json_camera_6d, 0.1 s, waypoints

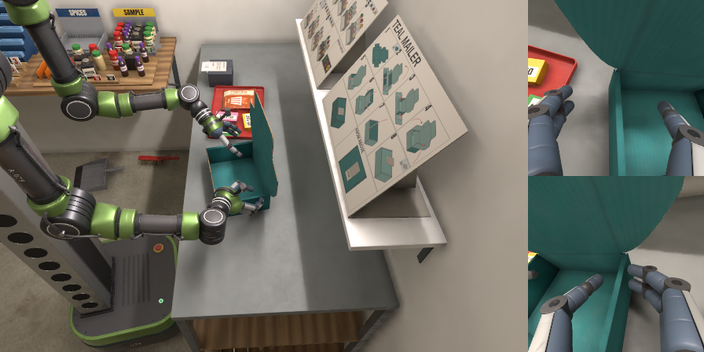R -32 64 1117, 63 -6 77, 51 79 -35, 34, tips 0 -26 146, 12 25 146, -12 25 147. L -98 -122 1277, 69 47 56, 14 67 -73, 118, tips 0 68 146, 12 -67 146, -12 -67 147. Base. Camera 1806, 2 -64 -77
{"right": {"position": [-0.032, 0.064, 1.117], "rotation": [0.583, -0.614, -0.533, 0.507, 0.787, -0.352], "gripper": 0.034, "thumb": [0.000, -0.026, 0.146], "index": [0.012, 0.025, 0.146], "middle": [-0.012, 0.025, 0.147]}, "left": {"position": [-0.098, -0.122, 1.277], "rotation": [0.714, -0.577, -0.397, 0.136, 0.670, -0.730], "gripper": 0.118, "thumb": [0.000, 0.068, 0.146], "index": [0.012, -0.067, 0.146], "middle": [-0.012, -0.067, 0.147]}, "base": [0.000, 0.000, 0.000]}

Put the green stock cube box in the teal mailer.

{"right": {"position": [-0.037, 0.047, 1.093], "rotation": [0.587, -0.613, -0.529, 0.508, 0.787, -0.350], "gripper": 0.035, "thumb": [0.000, -0.027, 0.146], "index": [0.012, 0.024, 0.146], "middle": [-0.012, 0.024, 0.146]}, "left": {"position": [-0.103, -0.141, 1.259], "rotation": [0.711, -0.573, -0.407, 0.122, 0.670, -0.732], "gripper": 0.118, "thumb": [0.000, 0.068, 0.146], "index": [0.012, -0.067, 0.146], "middle": [-0.012, -0.067, 0.147]}, "base": [0.000, 0.000, 0.000]}
